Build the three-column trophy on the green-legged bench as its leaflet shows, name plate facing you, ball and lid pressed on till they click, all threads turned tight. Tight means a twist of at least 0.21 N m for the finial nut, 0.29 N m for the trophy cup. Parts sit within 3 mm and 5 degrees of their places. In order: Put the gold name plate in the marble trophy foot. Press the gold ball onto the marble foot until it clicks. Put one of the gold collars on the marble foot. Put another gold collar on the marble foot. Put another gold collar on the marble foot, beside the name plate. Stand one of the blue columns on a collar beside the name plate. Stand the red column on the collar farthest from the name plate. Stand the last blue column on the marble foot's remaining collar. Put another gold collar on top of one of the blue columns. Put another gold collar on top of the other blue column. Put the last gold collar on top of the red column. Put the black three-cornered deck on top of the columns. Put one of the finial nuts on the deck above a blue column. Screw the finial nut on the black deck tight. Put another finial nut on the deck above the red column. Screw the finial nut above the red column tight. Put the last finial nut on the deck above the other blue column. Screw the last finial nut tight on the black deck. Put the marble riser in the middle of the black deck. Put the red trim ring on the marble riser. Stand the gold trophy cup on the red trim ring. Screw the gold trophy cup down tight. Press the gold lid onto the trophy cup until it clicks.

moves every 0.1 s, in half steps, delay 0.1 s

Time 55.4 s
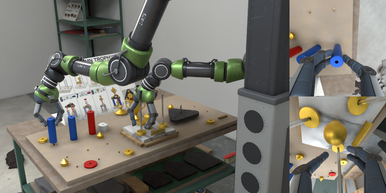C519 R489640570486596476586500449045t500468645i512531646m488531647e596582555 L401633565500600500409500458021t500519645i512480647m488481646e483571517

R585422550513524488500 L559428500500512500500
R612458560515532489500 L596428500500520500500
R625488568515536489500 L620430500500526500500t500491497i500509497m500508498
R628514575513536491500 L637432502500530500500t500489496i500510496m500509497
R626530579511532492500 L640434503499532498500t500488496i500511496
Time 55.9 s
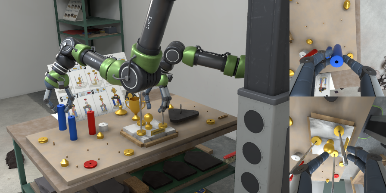C519 R506629580489598486576499435045t500468645i512531646m488531647e606582552 L415620565499600500405499468021t500519645i512481647m488482646e492576512

R625540575510530490500 L642436506499532498500
R627544567509528491500 L641436507499532498500i500510497
R631546556509528491500 L642436509499534498500
R635546548509528491500 L643436508502534499500
R639548546507526490500 L643436508502534499500
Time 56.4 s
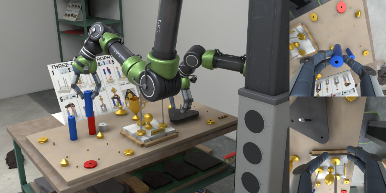C519 R531636594492600494561500421045t500468645i512531646m488531647e621581545 L442607566499600500401499490020t500519645i512481646m488482646e506581503

R637548547507526490500 L643436508500532497500
R634548546507526490500 L643436508499532498500
R626548545507526490500 L642438509499532498500
R603548534506520491500 L639442508499532498500
R575548522504514495500 L635446509500532497500
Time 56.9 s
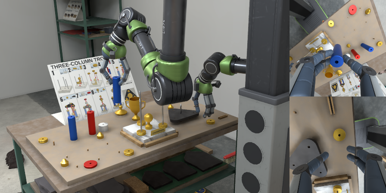C519 R557646603498600499546500411045t500468645i512531646m488531647e630578533 L470595568499600500401499511020t500519645i512481646m488482646e514582496

R544536513502508496500 L612470505500526497500
L584496504500518497500
L550512501499510498500
hold
hold
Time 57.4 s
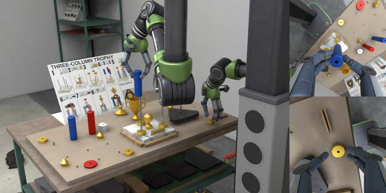C519 R564651606500600499542499409045t500468645i512531646m488531647e629577529 L488591569499600500403499525020t500519645i512481646m488482646e517582493

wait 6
R499498498
hold
hold
R499500498
hold
R500500497
hold
hold
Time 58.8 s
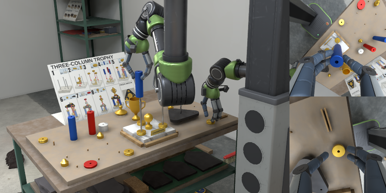C519 R564651606500600500542500409045t500468645i512531646m488531647e629577529 L488592569500600500403500526020t500519645i512481646m488482646e517582492

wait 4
L500502497499500498500
L499508498498500497500
L499514498
L499522498
L500534497
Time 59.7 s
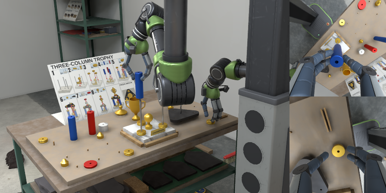C519 R564651606500600500542500409045t500468645i512531646m488531647e630577529 L488593569501600499403501526020t500519645i512481646m488482646e517582493

L500548497
L500568497
L500586497
L500600497
L500606497
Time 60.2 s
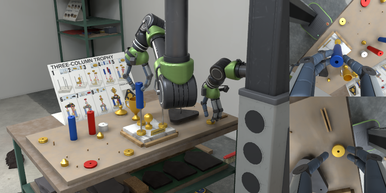C519 R564651606500600500542500409045t500468645i512531646m488531647e630577529 L488605569501600498403501526020t500519645i512481646m488482646e518582488

L500606497
L502600499
L503584498
L503562498
L500536497
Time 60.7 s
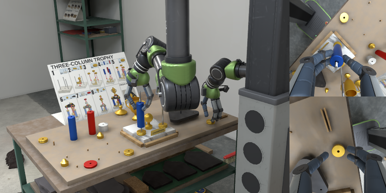C519 R564651606500600500542500409045t500468645i512531646m488531647e630577529 L488624569501600498403502526020t500519645i512481646m488482646e519582482

L500518497
hold
hold
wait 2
Lt500495498i500506498m500505498
Lt500500501i500501500m500501500
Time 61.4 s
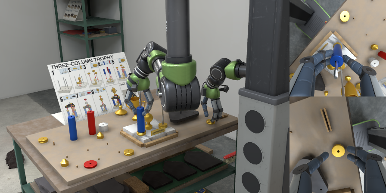C519 R564651606500600500542500409045t500468645i512531646m488531647e630577529 L488628569501600499403501526020t500519645i512481646m488482646e519582480

Lt500501500i500498500m500498500
Lt500502500i500497500m500497500
Lt500503499i500496500m500496500
Lt500507500i500494500m500494500
hold
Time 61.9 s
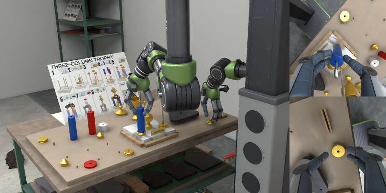C519 R564651606500600500542500409045t500468645i512531646m488531647e630577529 L488628569501600499403501526026t500522645i512478647m488479646e519582480

Li500497500m500496500
hold
hold
L502486499
L502464499
L498432501
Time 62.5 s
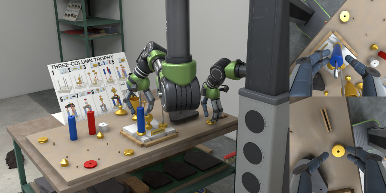C519 R564651606500600500542500409045t500468645i512531646m488531647e630577529 L488628569501600499403501526037t500527645i512473647m488473646e519582480

L493400500500502497500
L471392508
L437406518
L406446531
L384490541
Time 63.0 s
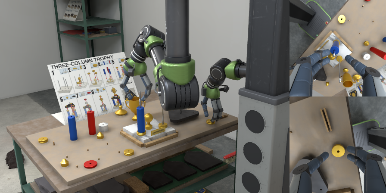C519 R564651606500600500542500409045t500468645i512531646m488531647e630577529 L485611570502600499404502527037t500527645i512473647m488473646e518582486

L373526547500500503500
L372544548
L372554548
L372556548502500503500
L375558548504500505500
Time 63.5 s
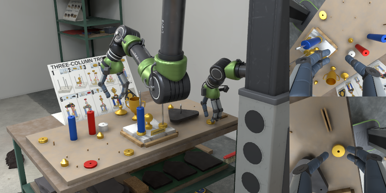C519 R564651606500600500542500409045t500468645i512531646m488531647e630577529 L461614579502600498404503527037t500527645i512473647m488473646e512581500

L378558546
L395558539
L422556529
L453546517
L479530508
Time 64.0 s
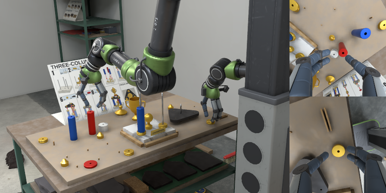C519 R564651606500600500542500409045t500468645i512531646m488531647e630577529 L439625588501600499404501527037t500527645i512473647m488473646e502578512

hold
hold
L502500499501500502500
hold
hold
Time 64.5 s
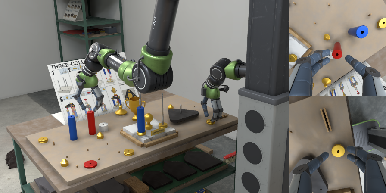C519 R564651606500600500542500409045t500468645i512531646m488531647e630577529 L436629589500600500404500527037t500527645i512473647m488473646e501578513

hold
L502510499
L502522499
L502532499
L502536499
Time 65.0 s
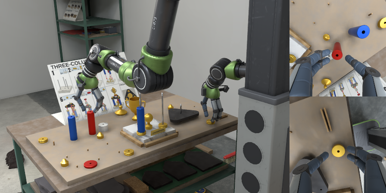C519 R564651606500600500542500409045t500468645i512531646m488531647e630577529 L436631589500600500404500527037t500527645i512473647m488473646e501578513

L502536499
L502534499
hold
L500512497
hold
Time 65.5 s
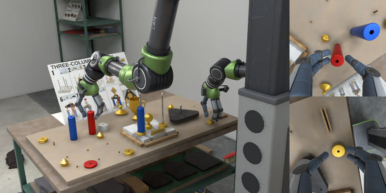C519 R564651606500600500542500409045t500468645i512531646m488531647e630577529 L436638589500600500404500527037t500527645i512473647m488473646e501578513

hold
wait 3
Lt500495500i500505500m500504500
hold
Lt500495500i500505500m500504500
Lt500495500i500505500m500504500
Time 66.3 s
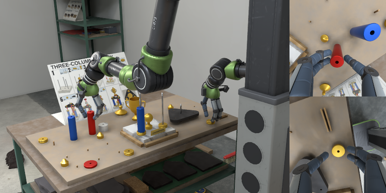C519 R564651606500600500542500409045t500468645i512531646m488531647e630577529 L436638589500600500404500527030t500523645i512477647m488476646e501578513

Lt500495500i500505500m500504500
Lt500495500i500505500m500504500
Lt500501500i500501500m500504500
Lm500501500
Lt500494498i500505498m500503499
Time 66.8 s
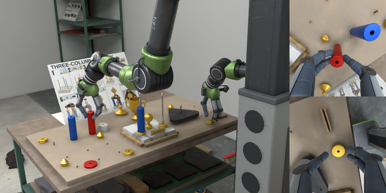C519 R564651606500600500542500409045t500468645i512531646m488531647e630577529 L436638589500600500404500527024t500521646i512480647m488481647e501578513

Lt500488496i500508497m500505498
hold
Li500508498m500506498
L502490499
L502476499
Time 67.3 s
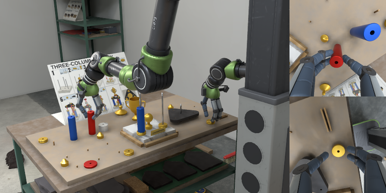C519 R564651606500600500542500409045t500468645i512531646m488531647e630577529 L436638589500600500404500527021t500518645i512481647m488481646e501578513

L502460499
L502446499
L512436499
L528426502
L557420504
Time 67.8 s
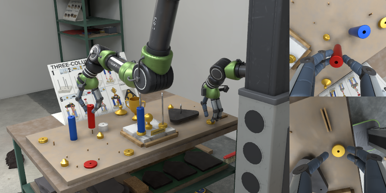C519 R564651606500600500542500409045t500468645i512531646m488531647e630577529 L437630589500600500404500527021t500518645i512481647m488481646e501578513

L582414505
L601412506i500510497m500507498
L611410507t500489496m500508497
L616410508t500488496i500511496m500509497
L618410506
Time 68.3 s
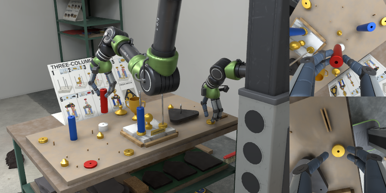C519 R564651606500600500542500409045t500468645i512531646m488531647e630577529 L453613591499600500404499527020t500518645i512481647m488481646e506579511

L618412506
L618412506
L616414508
L616416508
L601438506
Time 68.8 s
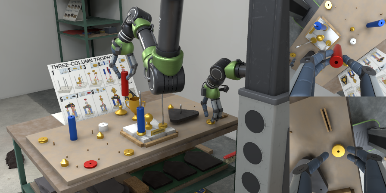C519 R564651606500600500542500409045t500468645i512531646m488531647e630577529 L476596592499600501404499527020t500518645i512481647m488481646e511579512

L577472504
L548498502
hold
hold
L503500498
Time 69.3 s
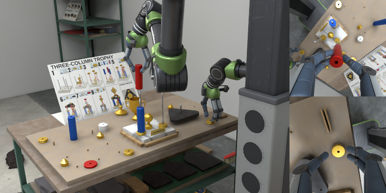C519 R564651606500600500542500409045t500468645i512531646m488531647e630577529 L488592593500600500404500527020t500518645i512481647m488481646e514579514

L503500498
hold
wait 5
L498498497
hold
hold
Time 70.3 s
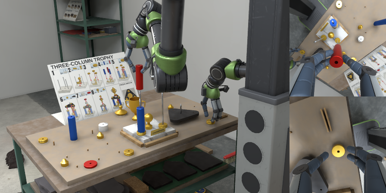C519 R564651606500600500542500409045t500468645i512531646m488531647e630577529 L488592593500600500404500527020t500518645i512481647m488481646e514579514

hold
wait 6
L500502497499500498500
L500506497499500496500
L500512497
L500518497499500496500
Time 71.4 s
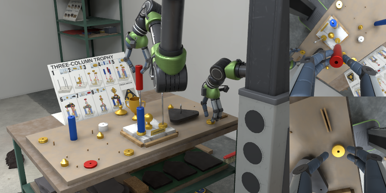C519 R564651606500600500542500409045t500468645i512531646m488531647e630577529 L488592593501600500404501527020t500518645i512481647m488481646e514579514

L500528497
L500540497
L500562497
L500584497
L500602497
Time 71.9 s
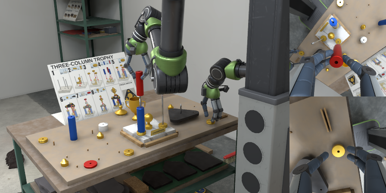C519 R564651606500600500542500409045t500468645i512531646m488531647e630577529 L488600593503600499404503527020t500518645i512481647m488481646e514579512

L500610497
L500612497
L500606497
L500590497
L500568497
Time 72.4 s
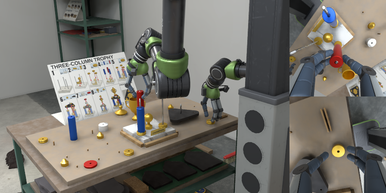C519 R564651606500600500542500409045t500468645i512531646m488531647e630577529 L488621593503600499404503527020t500518645i512481647m488481646e515581505

L500540497
hold
hold
hold
hold
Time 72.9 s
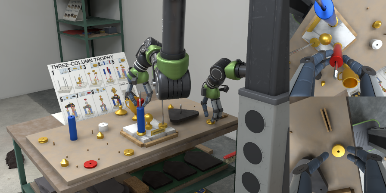C519 R564651606500600500542500409045t500468645i512531646m488531647e630577529 L488628593503600499404503527020t500518645i512481647m488481646e515581504

Lt500492497i500509497m500507497
Lt500497499i500503499m500503499
Lt500501500i500499500m500499500
Lt500502500i500498500m500498500
Lt500503500i500497500m500496500
Lt500504500i500496500m500496500
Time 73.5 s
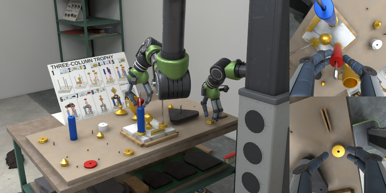C519 R564651606500600500542500409045t500468645i512531646m488531647e630577529 L488628593503600499404503527024t500521645i512479647m488479646e515581503

Lt500507500i500494500m500494500
hold
hold
hold
L502496499
L502476499
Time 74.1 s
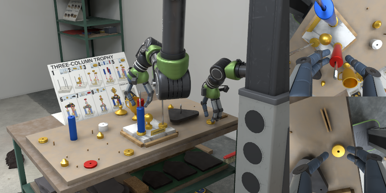C519 R564651606500600500542500409045t500468645i512531646m488531647e630577529 L488628593503600499404503527038t500528645i512473647m488473646e515581504

L500456497
L498442484
L492442469
L473458453500502500500
L450474445
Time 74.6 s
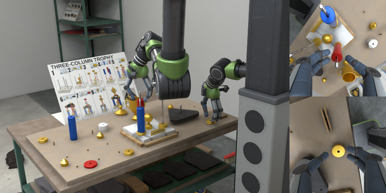C519 R564651606500600499542499409045t500468645i512531646m488531647e630577529 L488621591503600499404503527038t500528645i512473647m488473646e515581503

L414492449
L382504459500502503500
L360512470500500503500
L350516477
L346518478
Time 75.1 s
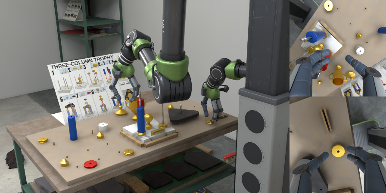C519 R564651606500600500542500409045t500468645i512531646m488531647e630577529 L471619583502600499404502528038t500528645i512473647m488473646e514582499

L346520478502498503500
L346520478
L346522478
L347522479501498504500
L356524481
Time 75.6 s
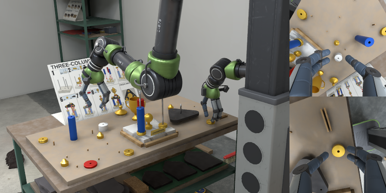C519 R564651606500600500542500409045t500468645i512531646m488531647e630577529 L441623580502600500404502527038t500528645i512473647m488473646e506580505

L383528485
L416532489
L453526492
L479516495
hold
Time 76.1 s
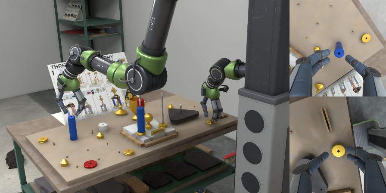C519 R564651606500600500542499409045t500468645i512531646m488531647e630577529 L419629577501600500404501526038t500528645i512473647m488473646e496577511

hold
L502498499501500502500
hold
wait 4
L503498500
hold
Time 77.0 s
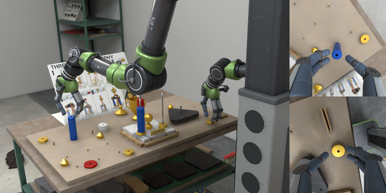C519 R564651606500600500542500409045t500468645i512531646m488531647e630577529 L418629577500600500403500526038t500528645i512473647m488473646e496577510

hold
hold
L503510500
L503520500
L503532500
L503534500
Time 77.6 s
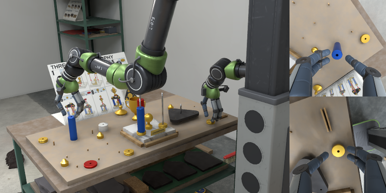C519 R564651606500600500542500409045t500468645i512531646m488531647e630577529 L419631577500600500403500526038t500528645i512473647m488473646e496577511

L503536500
L503532500
L502522499
L502512499
hold
